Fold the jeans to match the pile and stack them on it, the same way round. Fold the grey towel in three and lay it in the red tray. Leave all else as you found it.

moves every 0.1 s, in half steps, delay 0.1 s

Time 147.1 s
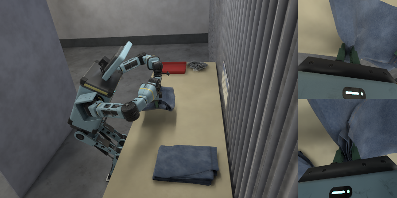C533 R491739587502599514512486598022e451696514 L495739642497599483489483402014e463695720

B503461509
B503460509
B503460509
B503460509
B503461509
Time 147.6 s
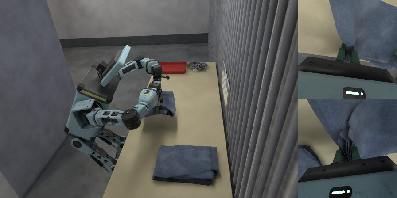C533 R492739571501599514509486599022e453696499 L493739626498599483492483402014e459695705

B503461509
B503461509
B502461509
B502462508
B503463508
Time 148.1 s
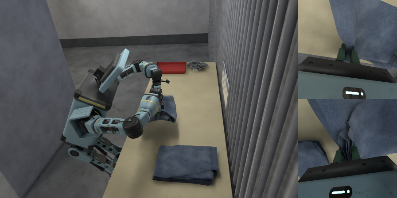C533 R493739553501599514505486599022e457696480 L492739608499599483496483402014e456695687

B503464508
B503464508
B503466508
B502467508
B502468507
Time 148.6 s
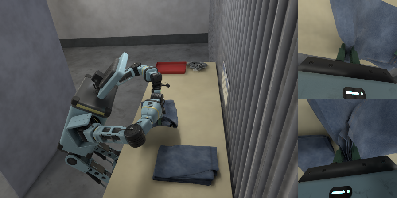C533 R494739538500599514502486599022e460696463 L492739593499599483499483401014e453695670

B502470507
B502471507
B502473506
B502475505
B502476505
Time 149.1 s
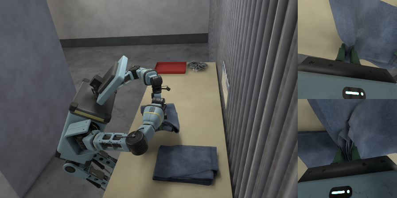C533 R495739525500599514500486599022e464696449 L492739580500599483501483401014e451695655

B502478505
B501480505
B501482504
B501484504
B501486503
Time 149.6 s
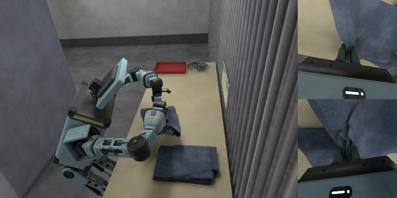C533 R497739516500599514498486599022e467696439 L493739571500599483503483401014e450695645

B501488503
B501490502
B501492502
B500495501
B500497501
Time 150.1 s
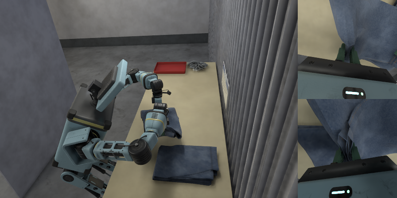C533 R498739511500599514497486599022e468696434 L493739566500599483504483402014e450695639

hold
hold
L500500500
E497499
E479494
E452487
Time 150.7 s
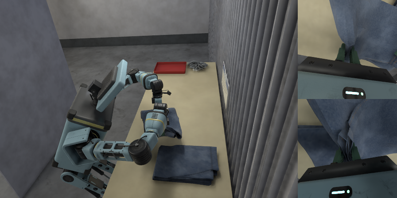C533 R498739511500599514497486599022e468696433 L493740566500599483504483402014e450695639

E430480
E426479
E446485
hold
hold
